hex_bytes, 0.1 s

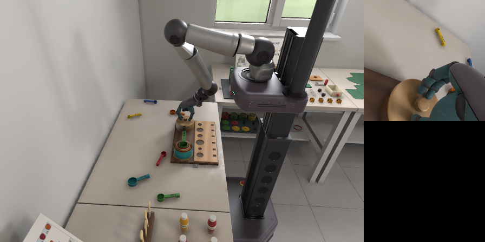R 32 769 1080, -2 100 2, -95 -3 30, 32, tips 15 24 124, 24 71 125, 6 71 125, -10 43 59, -22 40 54. Base. Camera 845, 1 59 81, 100 -2 0

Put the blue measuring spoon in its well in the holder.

7FE7FF7E3800800800A9B8008008008008008008008008008007F78148067FC816800800800
